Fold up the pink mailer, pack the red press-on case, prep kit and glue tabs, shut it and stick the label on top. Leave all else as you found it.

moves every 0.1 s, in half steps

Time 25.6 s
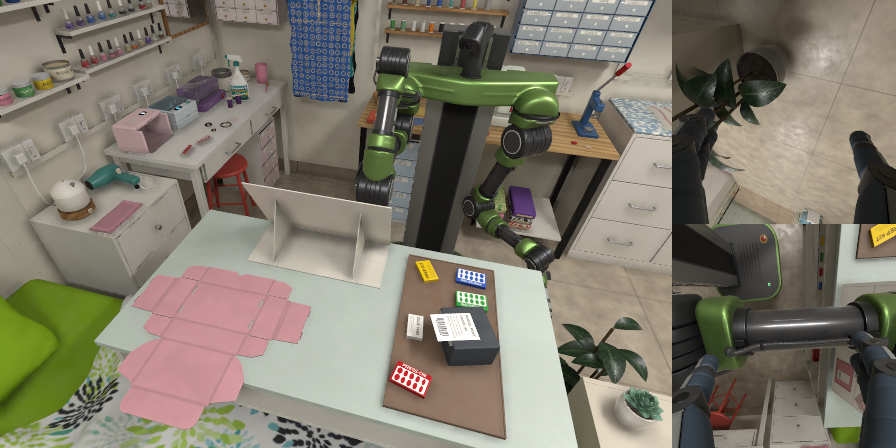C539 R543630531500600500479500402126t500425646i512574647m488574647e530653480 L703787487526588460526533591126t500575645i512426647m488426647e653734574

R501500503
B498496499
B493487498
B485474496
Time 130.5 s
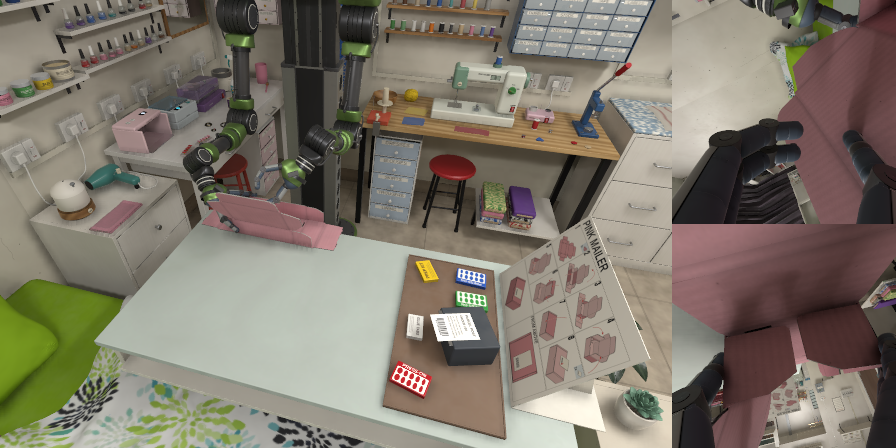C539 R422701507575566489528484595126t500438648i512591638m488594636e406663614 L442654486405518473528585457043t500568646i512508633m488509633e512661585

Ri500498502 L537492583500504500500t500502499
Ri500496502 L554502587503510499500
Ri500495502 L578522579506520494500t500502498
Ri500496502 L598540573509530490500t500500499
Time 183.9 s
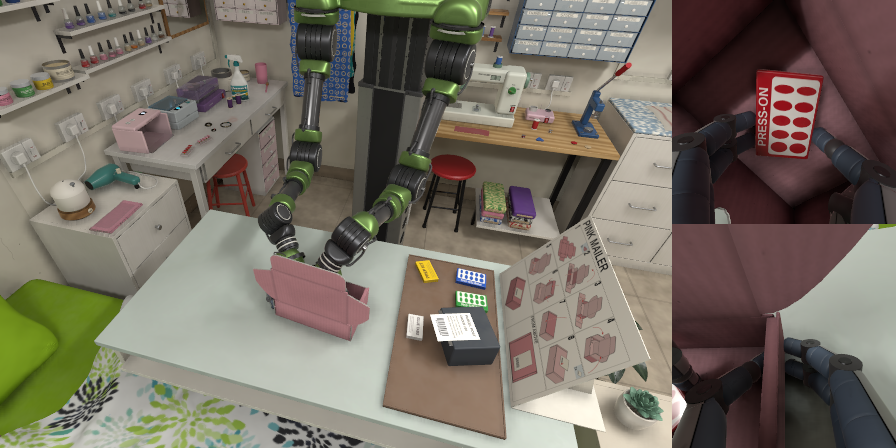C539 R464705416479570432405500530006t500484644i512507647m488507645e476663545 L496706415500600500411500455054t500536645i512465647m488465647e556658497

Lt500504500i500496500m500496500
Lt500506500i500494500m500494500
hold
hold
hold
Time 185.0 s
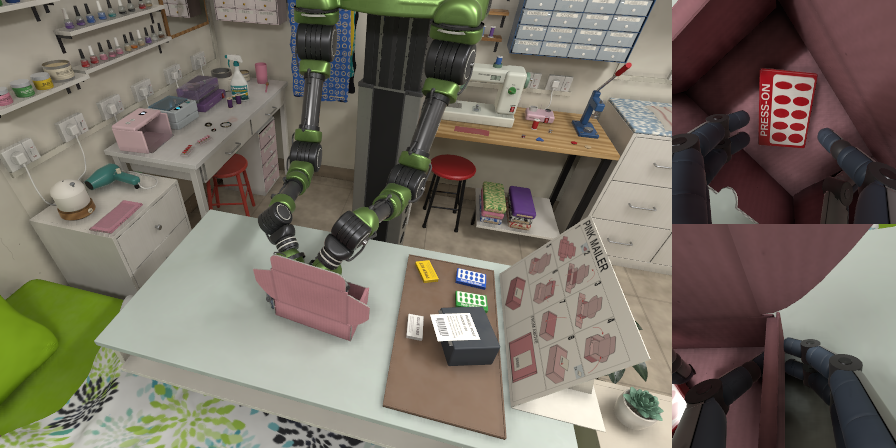C539 R464705416479570432405500530006t500484644i512507647m488507645e476663545 L496699415500600500411500455066t500542645i512459646m488459647e556658497

L518396510500502500500
L545412523498506499500
L574440536496508499500
L608470551495512496500
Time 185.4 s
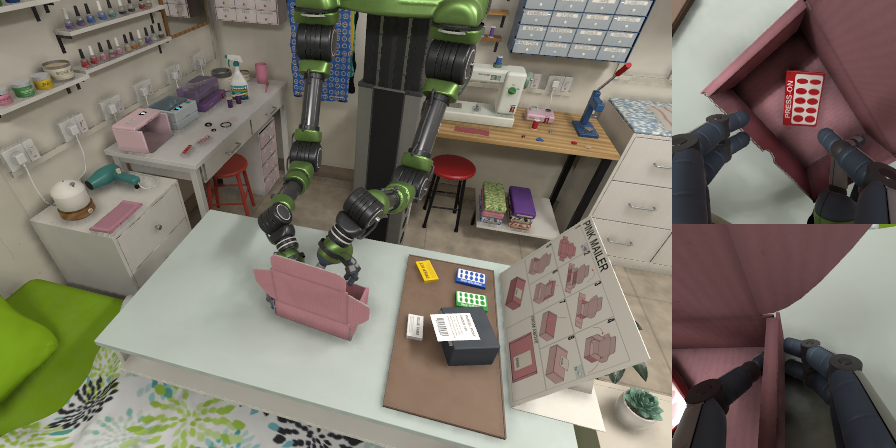C539 R464705416479570432405500530006t500484644i512507647m488507645e476663545 L504686419500600498409499458067t500542645i512459646m488459647e559660498

L626488559494514498500
L637498565495514496500
L640502568494514498500
L644504569495516496500
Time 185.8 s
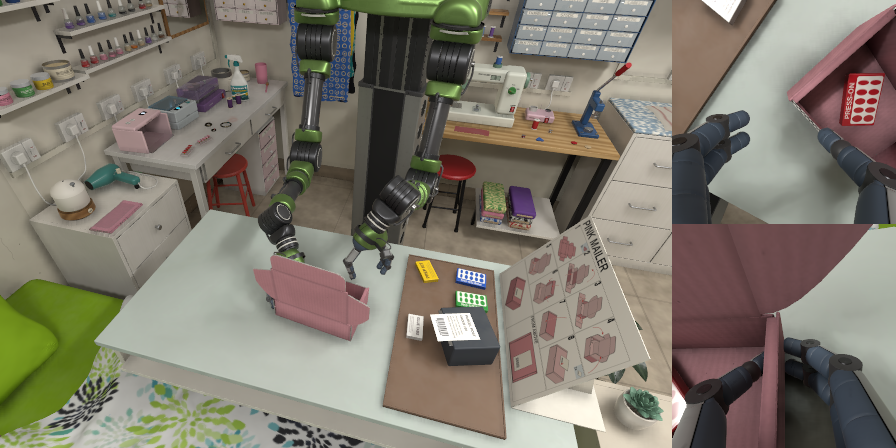C539 R464705416479570432405500530006t500484644i512507647m488507645e476663545 L527685430501600494406498466067t500542645i512459646m488459647e570668509

L648506570495516496500
L653506574495516496500
L655506574495516496500
L657506575495516496500
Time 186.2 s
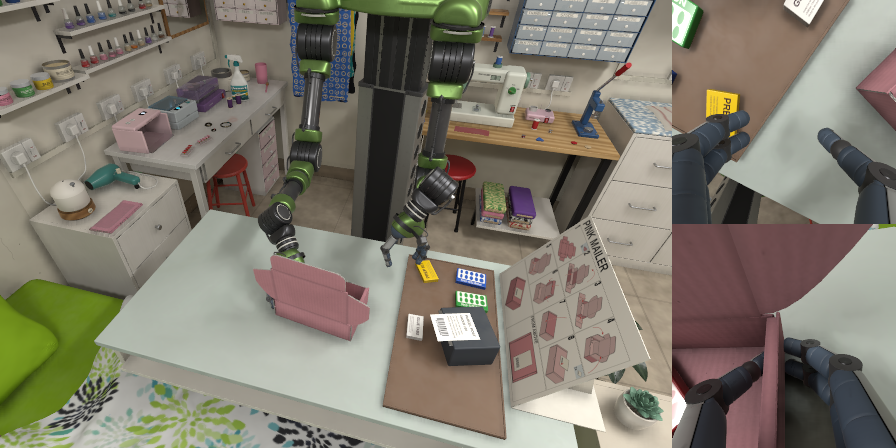C539 R464705416479570432405500530006t500484644i512507647m488507645e476663545 L553686442501599490403499475067t500542645i512459646m488459647e581673524

L650506571495516496500
L605504552497512497500
L554502528
hold
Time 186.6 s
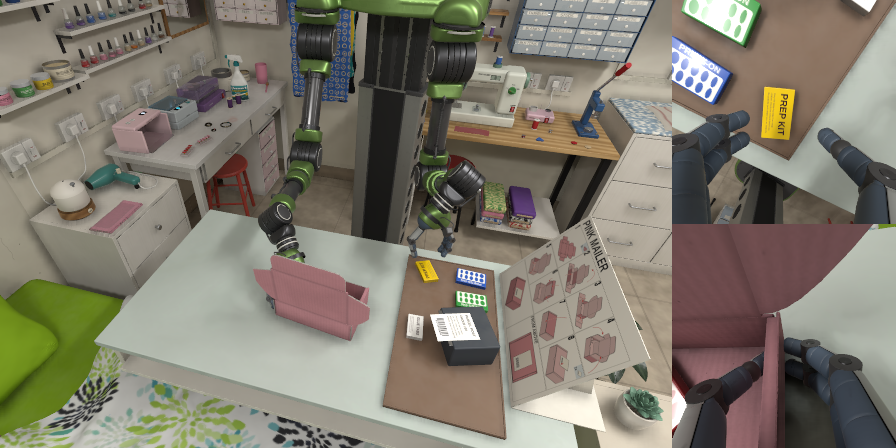C539 R464705416478570432405500530006t500484644i512507647m488507646e476663544 L570686450501599488402499482067t500542645i512459646m488459647e584675535

hold
hold
hold
L505530504t500497500i500502500m500502500
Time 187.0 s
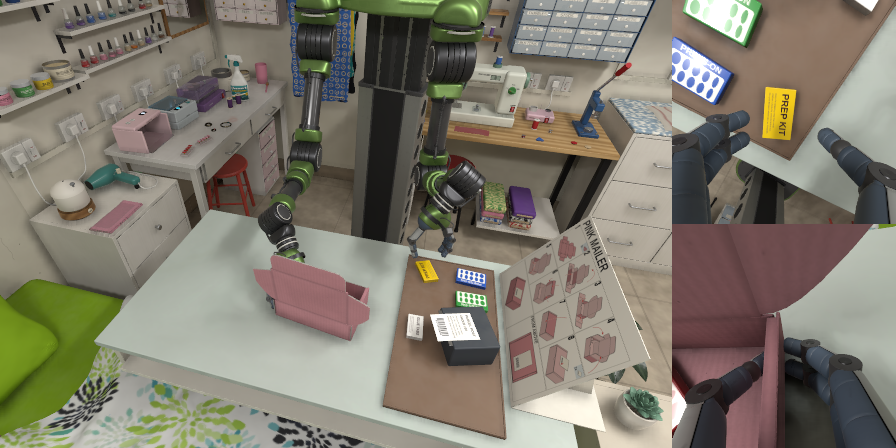C539 R464705416478570432405500530006t500484644i512507647m488507645e476663544 L570687450502599488402500482067t500542645i512459646m488459647e584675535

L510558503498502499500t500488498i500509499m500509499
L511578506t500496500i500503500m500503500
L508576502t500486498i500511499m500511499
L503566503t500505501i500498501m500498501
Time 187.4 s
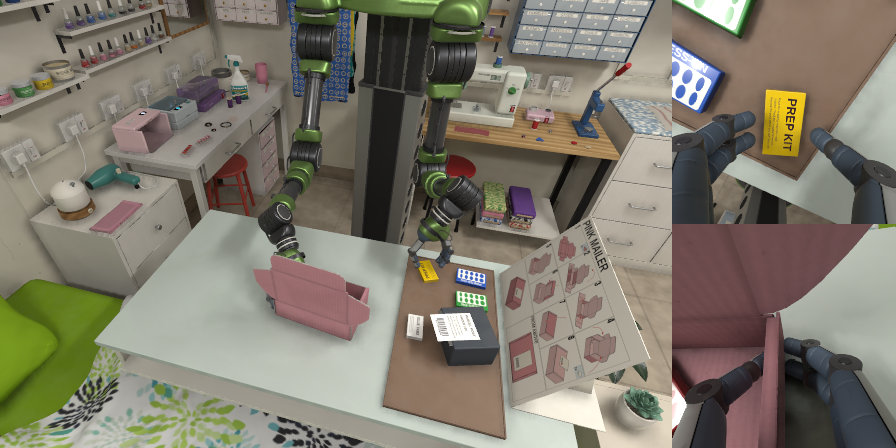C539 R464705416478570432405500530006t500484644i512507647m488507645e476663544 L572699450502599488402500482048t500532644i512466646m488466646e584675540

L501552503
L501532503501500498500
Lm500497500
Lt500501500
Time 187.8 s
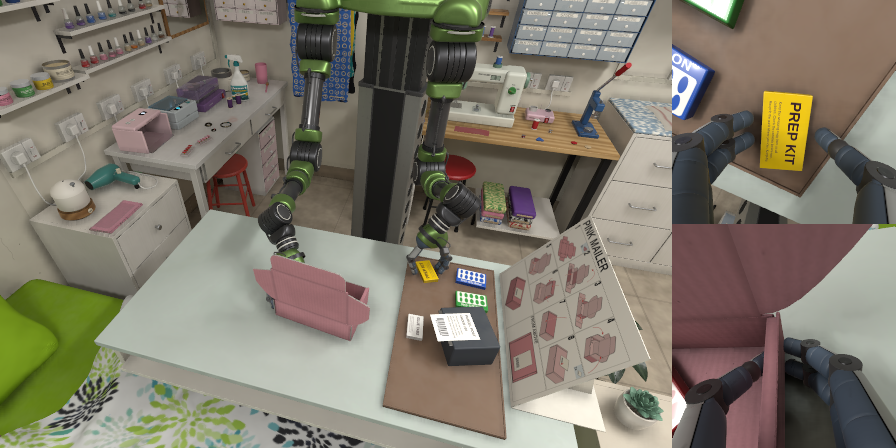C539 R464705416479570432405500530006t500484644i512507647m488507645e476663544 L572704451503599488402501482060t500540646i512462647m488463646e584675543

hold
Lm500497500
L499502502499500502500
hold
Lm500496501
Lt500495500i500505500m500504501
hold
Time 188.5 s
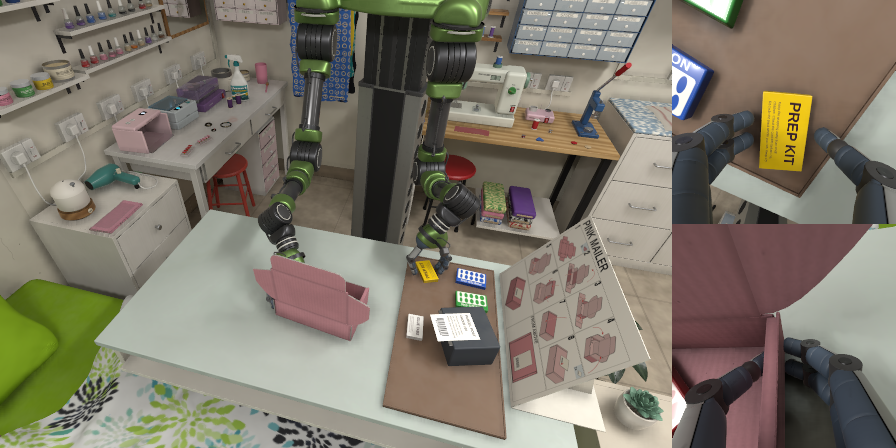C539 R464705416479570432405500530006t500484644i512507647m488507645e476663544 L572704451503599488402501482057t500538646i512464647m488463646e584675543

Lt500495500i500505500
Lt500495500i500505500m500505501
Lt500495500i500506499m500505500
Lt500495500i500506499
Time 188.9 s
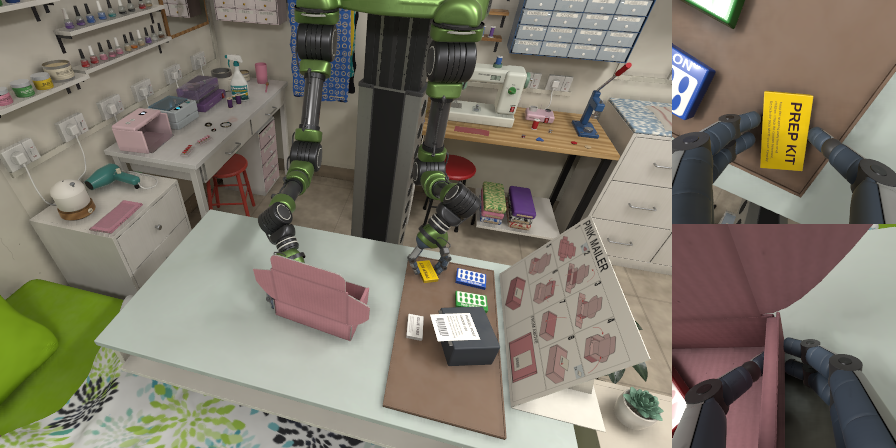C539 R464705416478570432405500530006t500484644i512507647m488507645e476663544 L572704451503599488402501482048t500532646i512470647m488464647e584675543

Lt500495500i500506500m500505500
Lt500499500i500500501
Lt500499500i500501500m500501500
Lt500496499i500503499m500503500
Lt500492498i500506498m500506499
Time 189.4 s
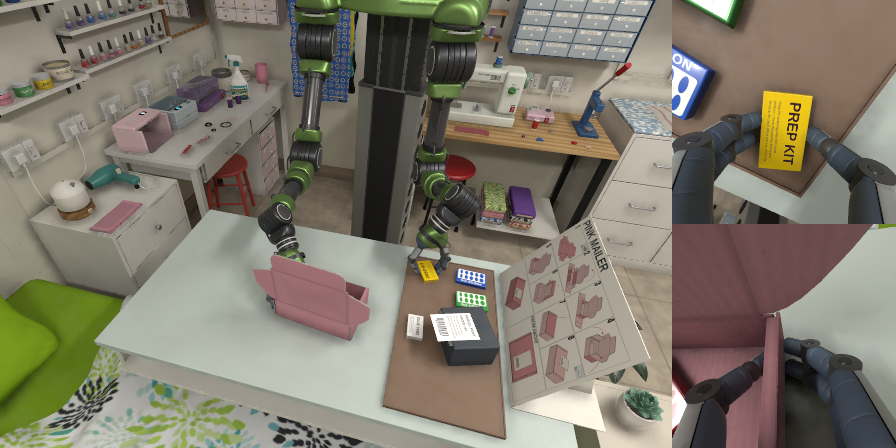C539 R464705416478570432405500530006t500484644i512507647m488507645e476663544 L572704451503599488402501482045t500530646i512471647m488464646e584675543

Lt500490497i500508498m500508499
Lt500492498
Li500510498m500508500
Li500511498
Lm500506500
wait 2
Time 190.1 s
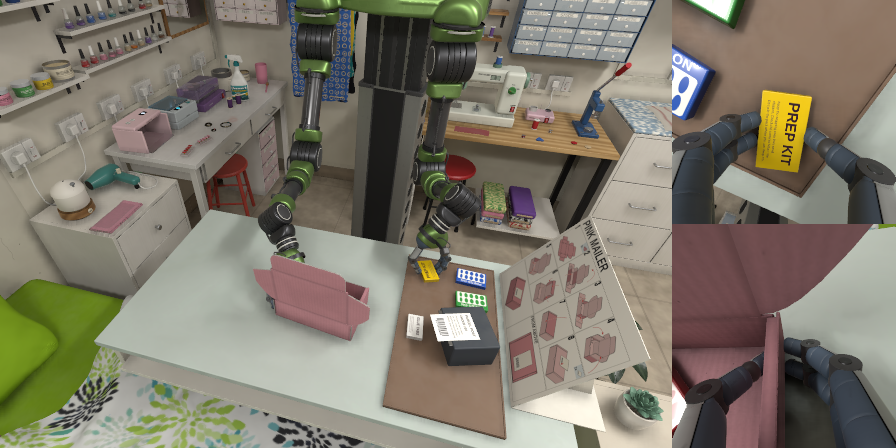C539 R464705416478570432405500530006t500484644i512507647m488507645e476663544 L572704451503599488402501482042t500527645i512470647m488466646e584675543

L490476497
L476452490
L445438474497496501500
L414442460497490501500
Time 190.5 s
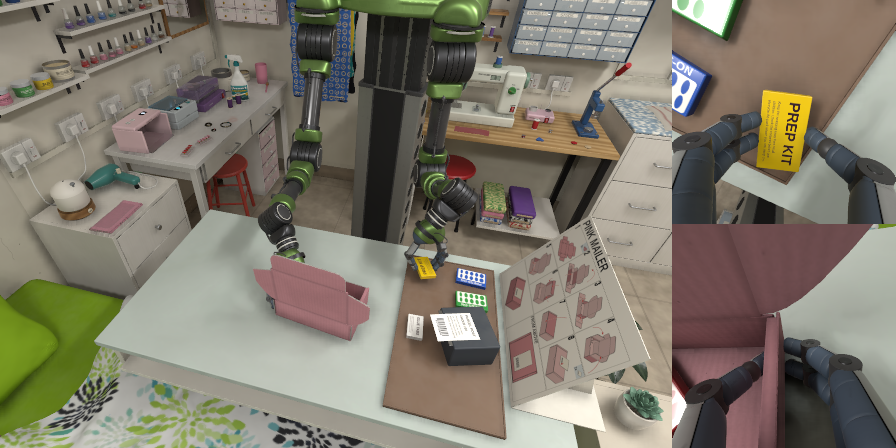C539 R464705416478570432405500530006t500484644i512507647m488507645e476663544 L567697448503599487402500481041t500528645i512471647m488469646e584675539

L381450445496488501500
L363456435496486501500
L356458433495486503500
L357462436495486503500
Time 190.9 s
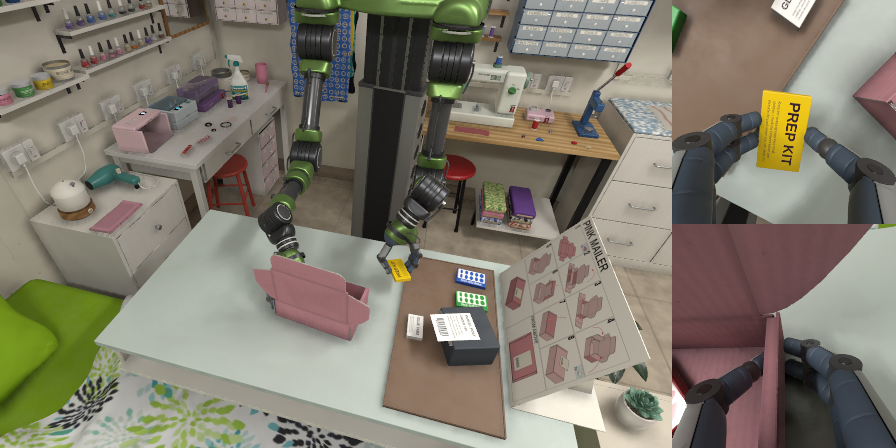C539 R464705416478570432405500530006t500484644i512507647m488507645e476663544 L544690437504599486404500473041t500528645i512471647m488469646e580673526

L364466440497486503500
L371472442497488501500
L379480445500490500500
L382488448502492501500
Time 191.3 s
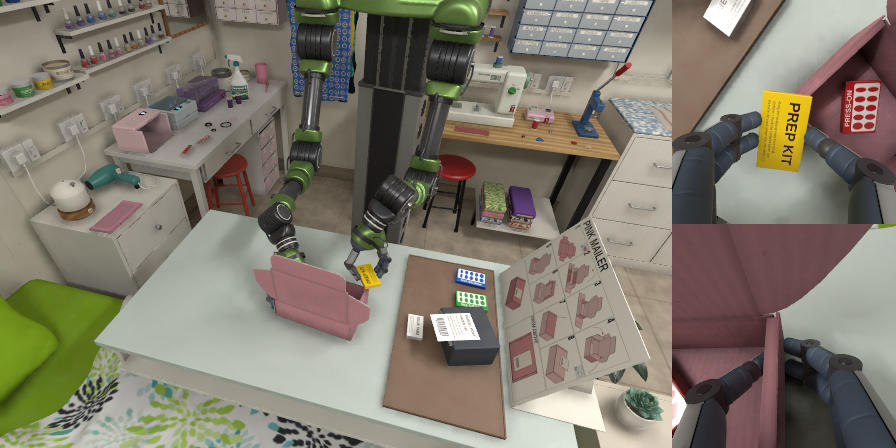C539 R464705416478570432405500530006t500484644i512507647m488507645e476663545 L522686426505599486406500466041t500528645i512471647m488469646e570669512

L384496450504492501500
L385504451506490502500
L394516456504492501500
L409530463499492502500
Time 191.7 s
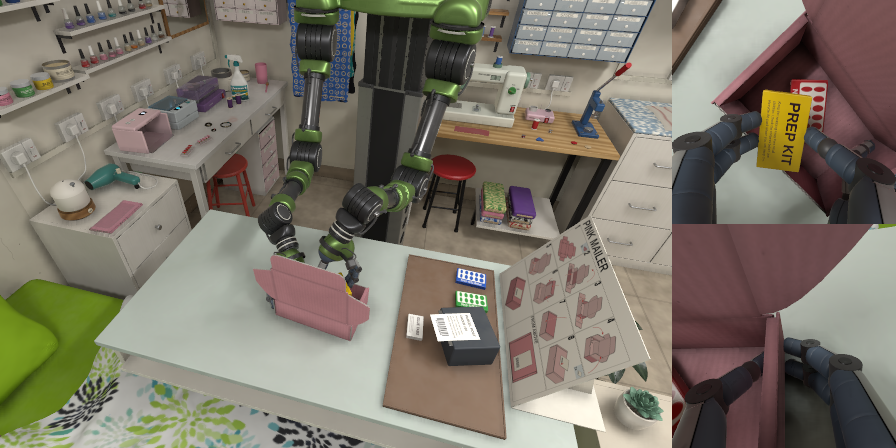C539 R464705416479570432405500530006t500484644i512507647m488507645e476663545 L502687418506599489408501462041t500528645i512471647m488469646e559661501

L436552477
L462568486497498501500
L485574495
L496564499
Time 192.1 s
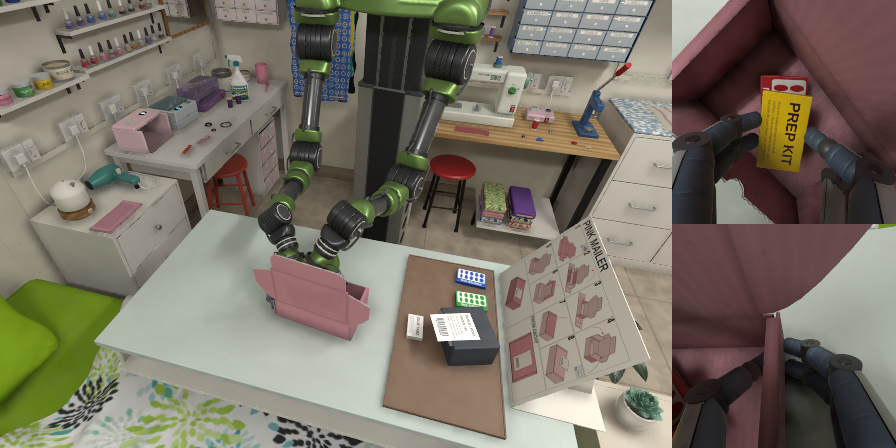C539 R464705416479570432405500530006t500484644i512507647m488507645e476663545 L495698415505599489408501460041t500528645i512471647m488469646e555659499

L501542503
hold
hold
hold
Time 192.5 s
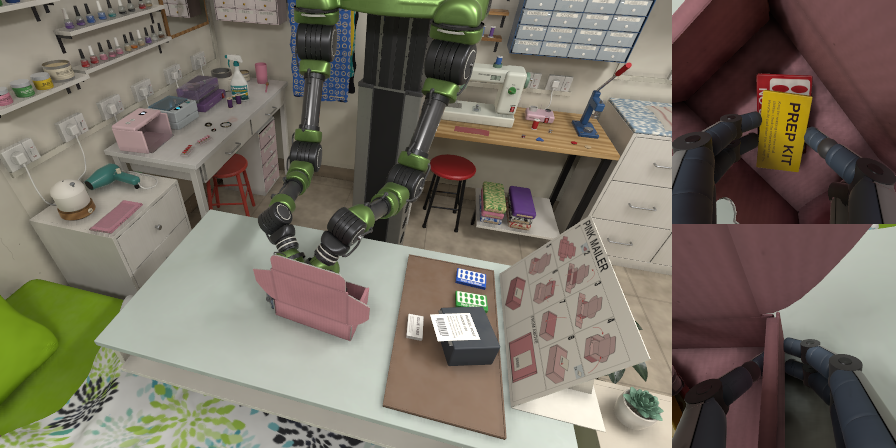C539 R464705416479570432405500530006t500484644i512507647m488507645e476663545 L496702415505599488408500460041t500528645i512471647m488469646e556660500

hold
Lt500497500i500505499m500501500
Lt500501500i500501500m500501500
Lt500501500i500498500m500498500
Lt500502500i500497500m500497500
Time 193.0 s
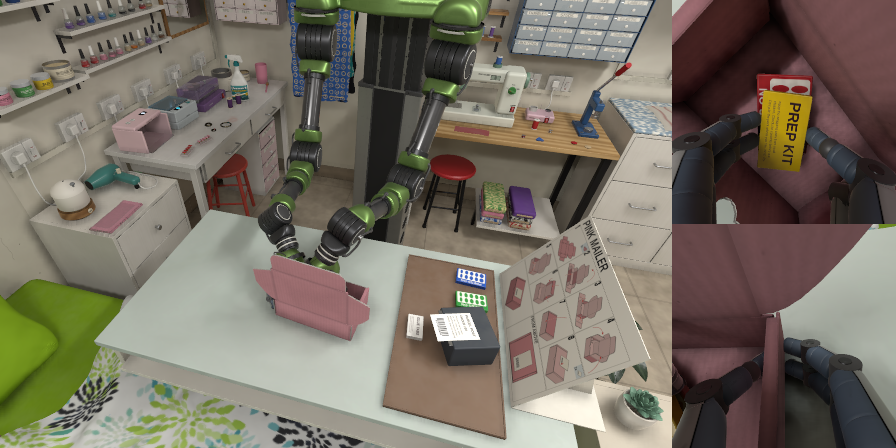C539 R464705416479570432405500530006t500484644i512507647m488507645e476663545 L496702415505599488408500460044t500530645i512469647m488468646e556660500

Lt500503500i500496500m500495500
Lt500509500i500492500m500492500
Lt500517500i500485500m500484500
Lt500523500i500478499m500478500
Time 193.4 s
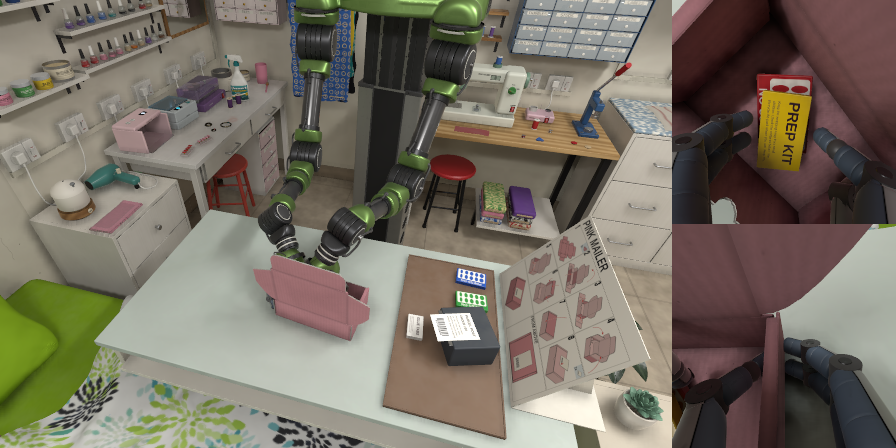C539 R464705416479570432405500530006t500484644i512507647m488507645e476663545 L496702415505599488408500460067t500541645i512459647m488457647e556660500

Lt500519500i500483499m500484500
Lt500511500
Li500496500m500498500
hold
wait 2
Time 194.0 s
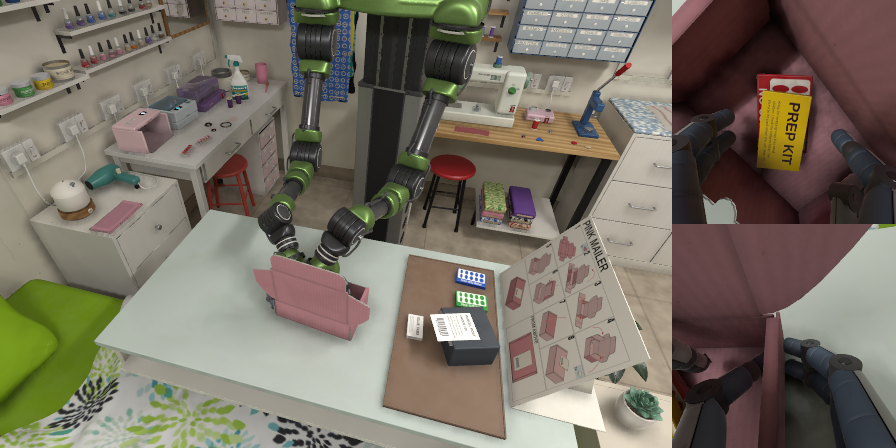C539 R464705416479570432405500530006t500484644i512507647m488507645e476663545 L496702415505599488408500460094t500556646i512444647m488445647e556660500

L500484500
L500460500
L500428500
L499404502
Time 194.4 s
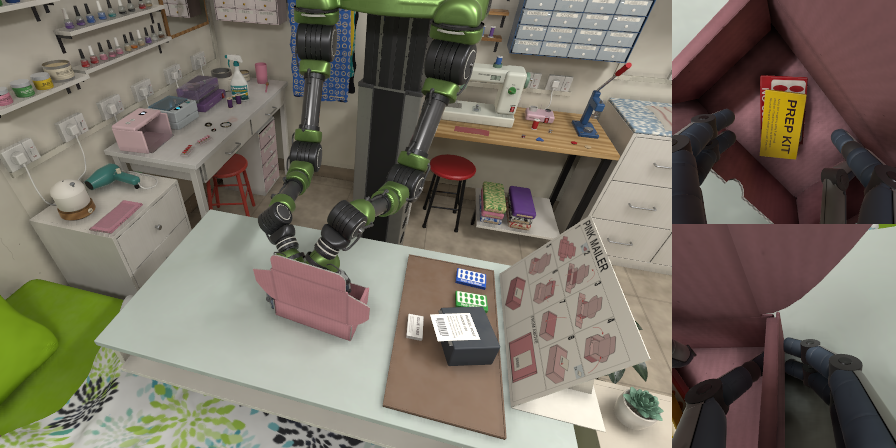C539 R464705416479570432405500530006t500484644i512507647m488507645e476663545 L496695415505599488408500460094t500556646i512444647m488445647e556659499

L520408498502494501500
L554438490504482501500
L588472482506472502500
L606490477506466502500
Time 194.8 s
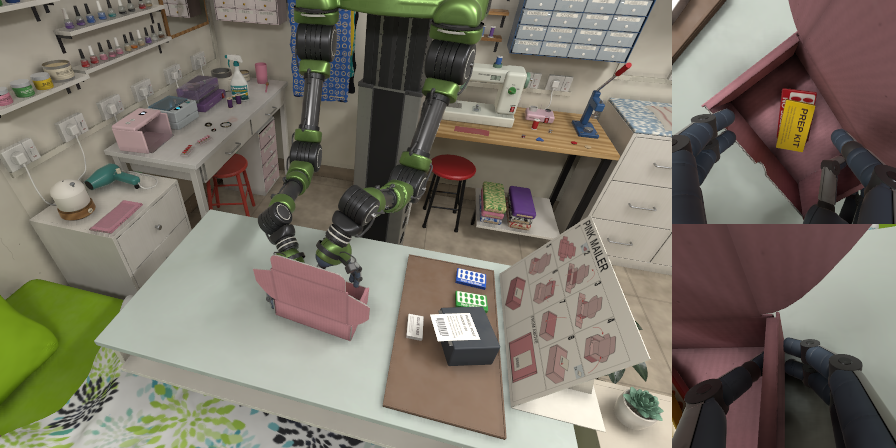C539 R464705416479570432405500530006t500484644i512507647m488507645e476663545 L505685413505599491413500451094t500556646i512444647m488445647e557659497

L611496474505464504500
L611498474505464504500
L612502473505462504500
L612504473505462504500
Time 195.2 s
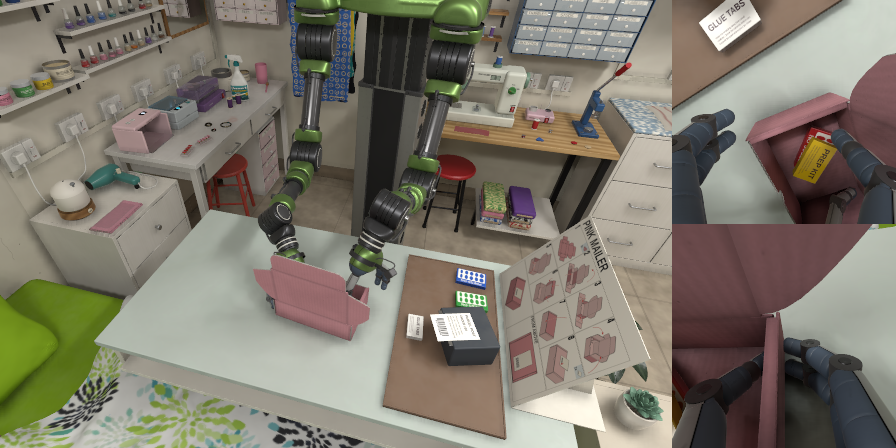C539 R464705416479570432405500530006t500484644i512507647m488507645e476663545 L524685408504600495426500433094t500556646i512444647m488445647e565661497

L614506471503462503500
L616508472503460503500
L619508471503460505500
L621508469505458506500
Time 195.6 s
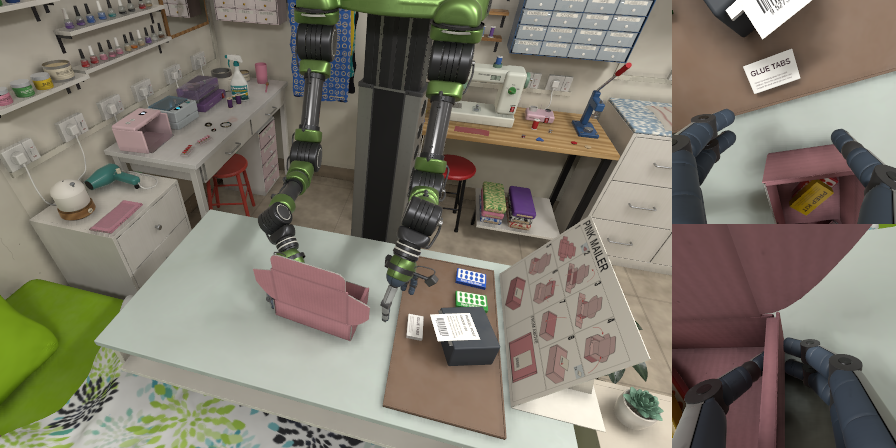C539 R464705416479570432405500530006t500484644i512507647m488507645e476663545 L544686403502600498444499417094t500556646i512444647m488445647e572662497

L600506475503466505500
L561504486
L525500495500492500500
hold
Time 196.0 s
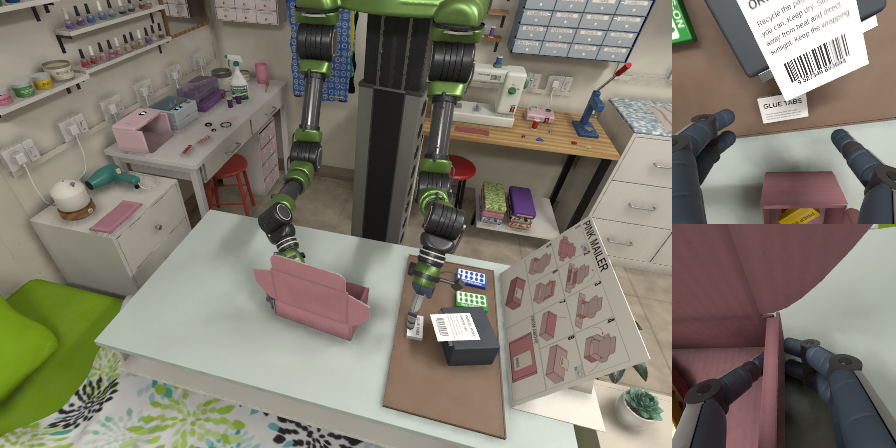C539 R464705416478570432405500530006t500484644i512507647m488507645e476663545 L555687400500600499454499411094t500556646i512444647m488445647e576662496

hold
hold
L497530501500494500500
L498558499500488500500
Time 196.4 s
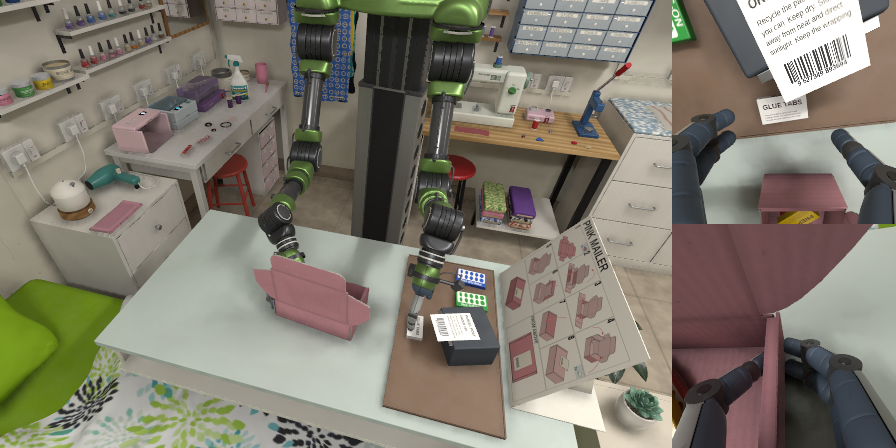C539 R464705416478570432405500530006t500484644i512507647m488507645e476663545 L555690400500600500456500410094t500556646i512444647m488445647e576662496

L499578502502488501500
L499574502500490500500
L499562502
L499550502
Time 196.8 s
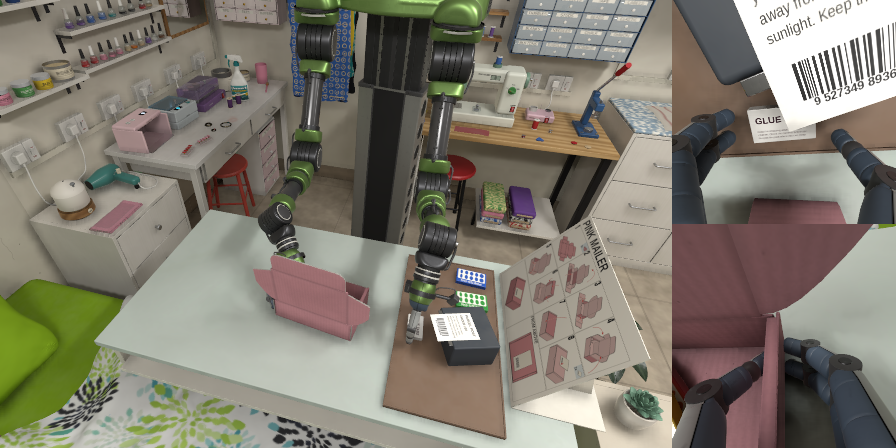C539 R464705416478570432405500530006t500484644i512507647m488507645e476663545 L554702400500600500461500408094t500556646i512444647m488445647e577664499

L499532502
hold
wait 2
Lt500495500i500505500m500505500
hold
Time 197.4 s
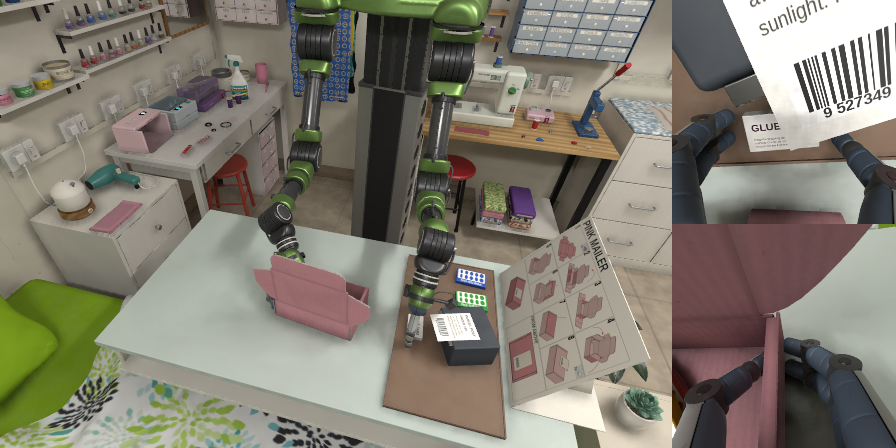C539 R464705416478570432405500530006t500484644i512507647m488507645e476663545 L554705400500600500461500408094t500555646i512444646m488444646e577664500

Li500505500m500505500
Lt500495500i500506500m500506500
Lt500495500
Lt500495500i500506500m500506500
Lt500495500i500506501m500506501
Lt500495500i500506501m500506501
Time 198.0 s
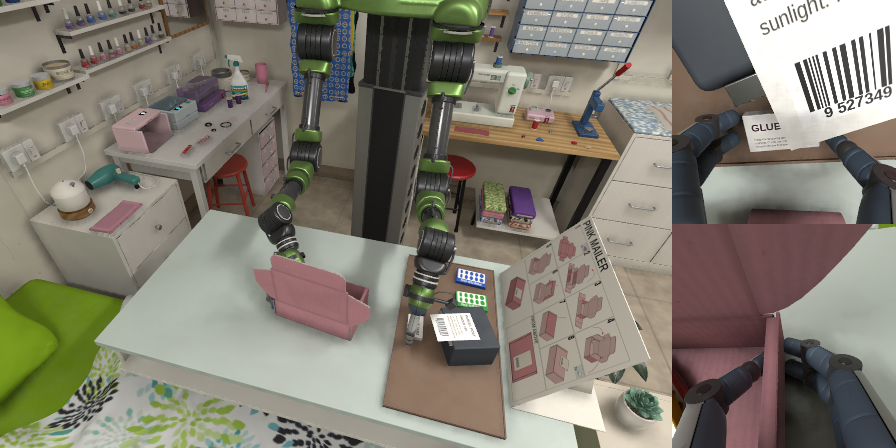C539 R464705416478570432405500530006t500484644i512507647m488507645e476663545 L554705400500600500461500408082t500548645i512450646m488449646e577664500

Lt500495500i500506500m500506500
Lt500495500
Lt500495500i500505500m500505500
Lt500495500i500506500m500506500
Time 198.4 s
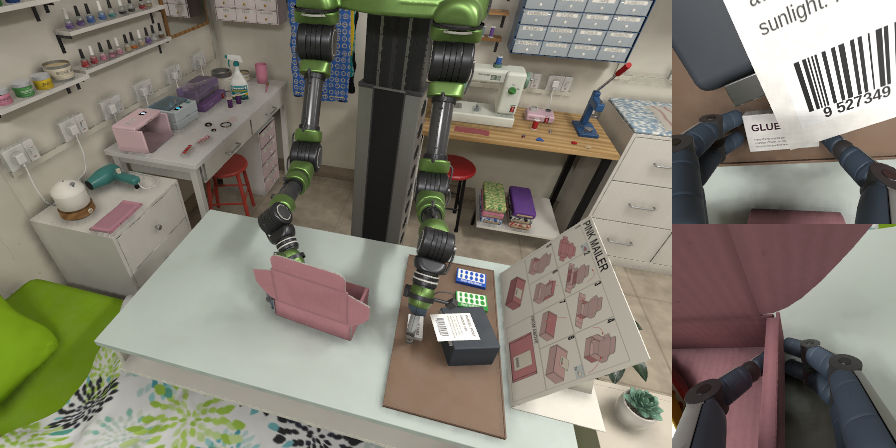C539 R464705416478570432405500530006t500484644i512507647m488507645e476663545 L554705400500600500461500408074t500544645i512453646m488453646e577664500

Lt500495500
Lt500495500
Lt500500501i500500501m500506500
hold
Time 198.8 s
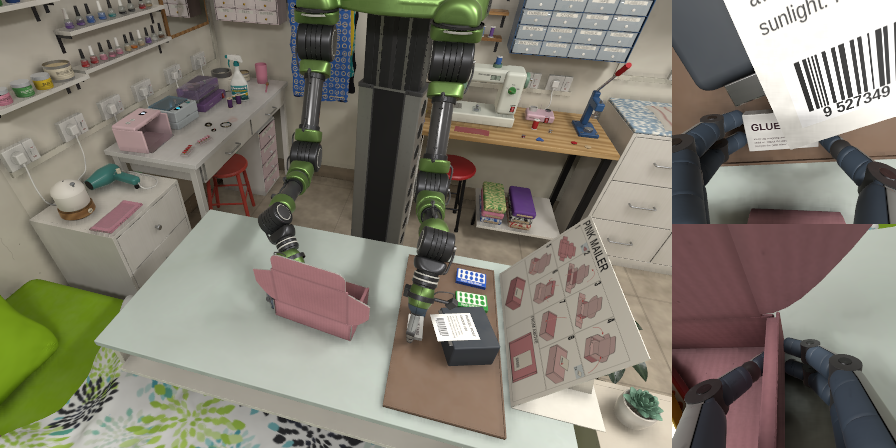C539 R464705416478570432405500530006t500484644i512507647m488507645e476663545 L554705400500600500461500408069t500542646i512454646m488458646e577665500

Lm500505501
Lt500498499i500502500m500501500
Lt500494499i500505500m500503500
Lt500490499i500507500m500506500
Lt500490499i500508500
Li500509500m500507500
Lt500491499m500508500
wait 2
L492474504
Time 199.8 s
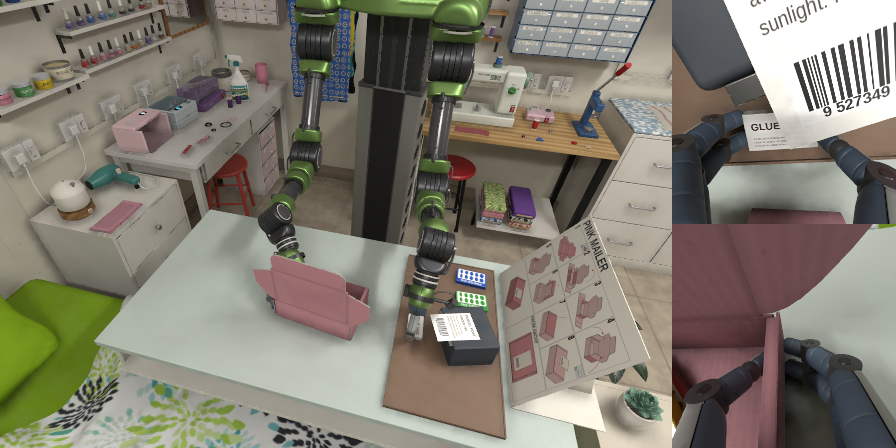C539 R464705416478570432405500530006t500484644i512507647m488507645e476663545 L554705400500600500461500408067t500540645i512454647m488459646e577664500

L479448508500504500500
L445428516497518501500
L412426526497534501500
L384432534497546503500
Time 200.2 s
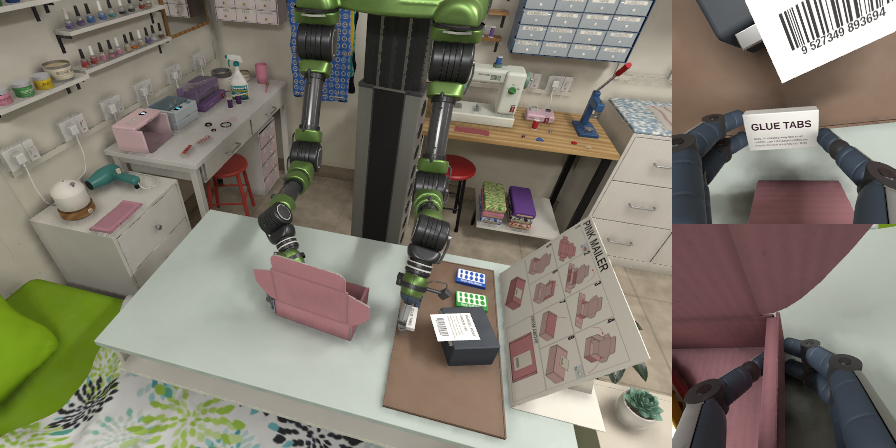C539 R464705416478570432405500530006t500484644i512507647m488507645e476663545 L547695402500600499453499412066t500540645i512455647m488459647e574664499

L371440537499550504500
L368454538499548502500
L370466538500546500500
L373482537501544498500
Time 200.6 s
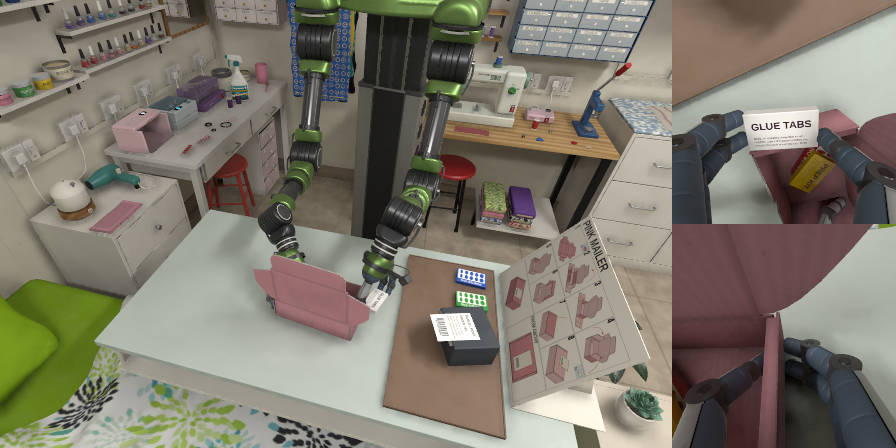C539 R464705416478570432405500530006t500484644i512507647m488507645e476663545 L525687408499600499430498429066t500540645i512455647m488459647e567661497

L375494536501544498500
L380508533501542498500
L388520527501538498500
L412538520502528501500
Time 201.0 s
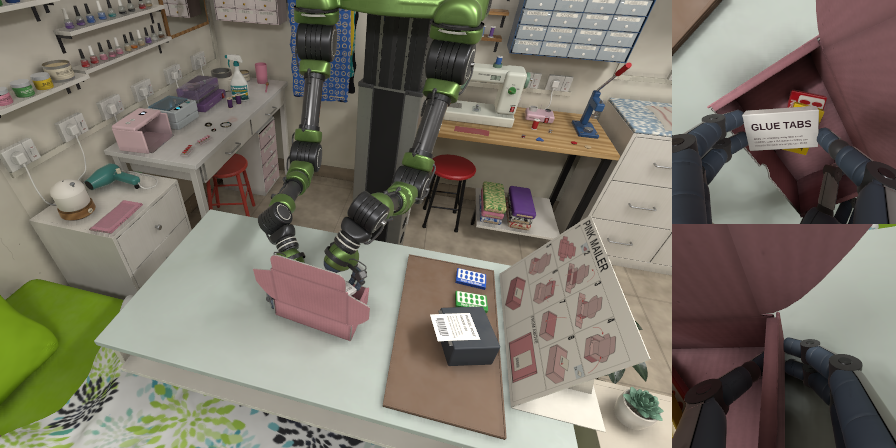C539 R464705416478570432405500530006t500484644i512507647m488507645e476663545 L504687413501600499414500448066t500540645i512455647m488459647e558658495

L438554512502518501500
L468562507
L486558504
L499540504
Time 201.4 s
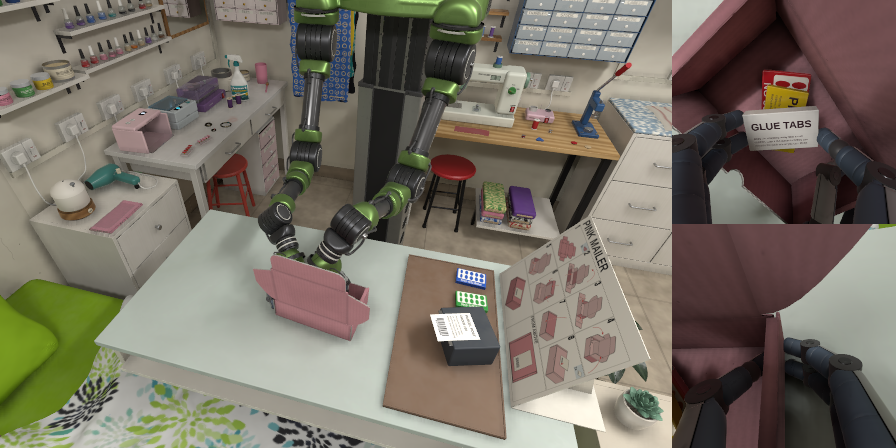C539 R464705416479570432405500530006t500484644i512507647m488507645e476663545 L495697415501600500410501455066t500540645i512455647m488459647e555657495

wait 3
Lt500493500i500506500m500506500
Lt500498500i500502500m500502500
Lt500501500i500499500m500499500
Lt500502500i500498500m500498500
Lt500503500i500497500m500496500
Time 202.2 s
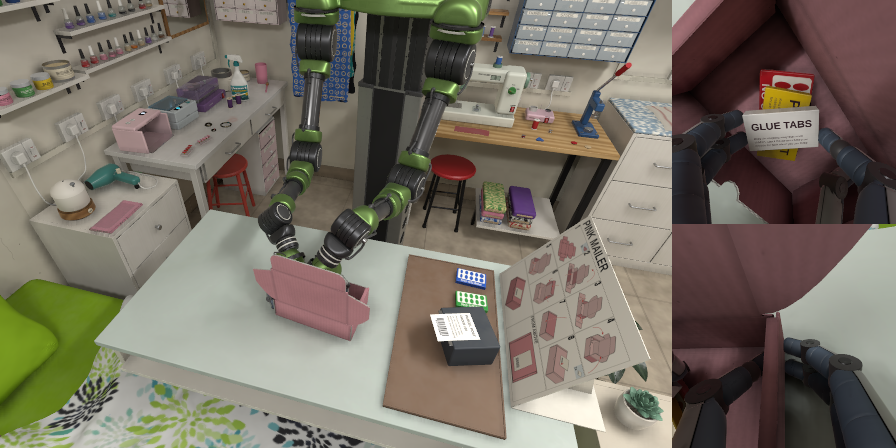C539 R464705416479570432405500530006t500484644i512507647m488507645e476663545 L496700415500600500411500455070t500542646i512453647m488457647e556657496

Lt500504500i500496500m500496500
Lt500508500i500494500m500494500
Li500497500
Li500501500
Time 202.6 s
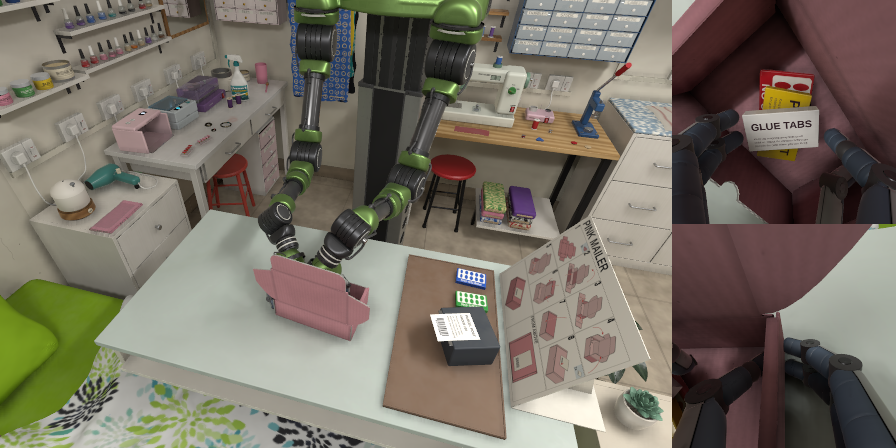C539 R464705416479570432405500530006t500484644i512507647m488507645e476663545 L496700415500600500411500455083t500550646i512449647m488451647e556657496

Li500502500
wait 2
L500496500
L500476500
L500452500
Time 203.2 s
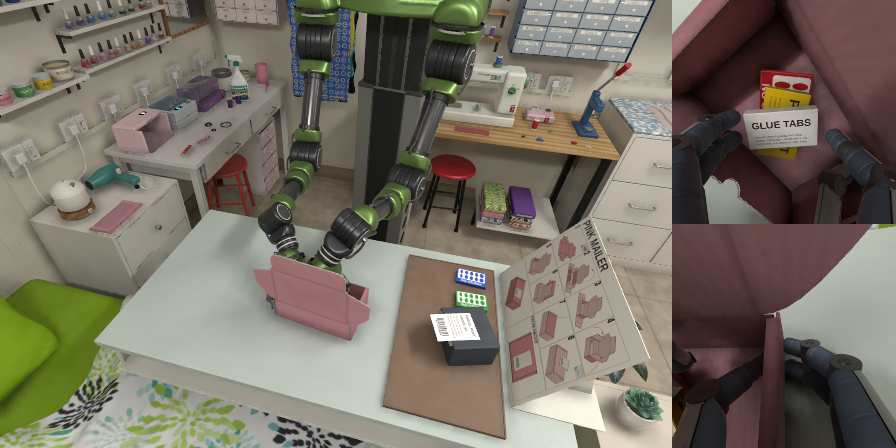C539 R464705416479570432405500530006t500484644i512507647m488507645e476663545 L495698415500600500411500455083t500551646i512450647m488451647e556657496

L499426502
L501418503
L501436503
hold
